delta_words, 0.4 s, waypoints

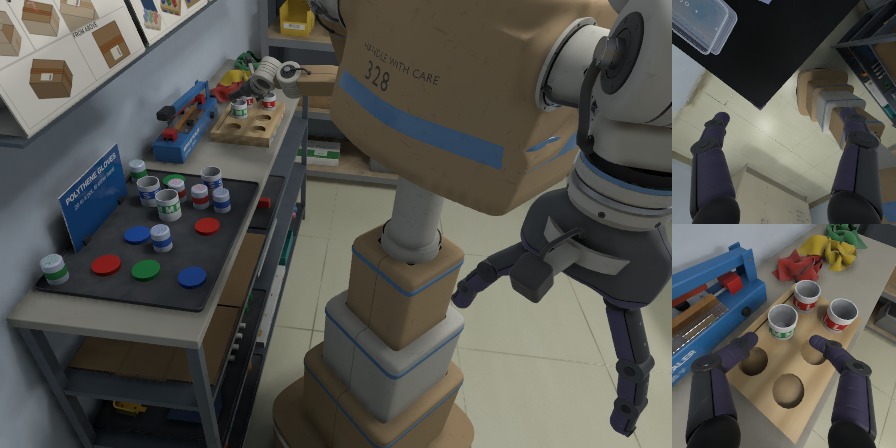R -244 600 1379, -39 61 69, 86 -1 50, 60, tips 0 -39 146, 0 38 146. L 183 303 233, 0 100 0, -63 0 78, 126, tips 0 75 146, 0 -74 147. Base. Camera 722, 4 62 79, 100 -6 0

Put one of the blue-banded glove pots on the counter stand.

R left 59 down 4 near 136 tipnear 2 ccw 15 tipright 1 open 1t500500500i500500500 L tipaway 0 B500500500
